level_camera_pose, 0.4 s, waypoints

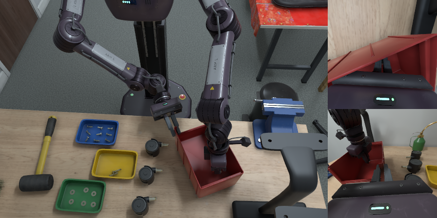R 8 836 450, 34 18 -92, -94 3 -34, 9. L 152 898 330, 8 97 -24, -9 -23 -97, 4. Camera 936, -3 83 55, 100 4 0
R502709363534518408406503466009 L538724332508597476491477403004

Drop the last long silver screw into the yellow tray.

R502709363535518408406503465008 L536702338508597476491477403006
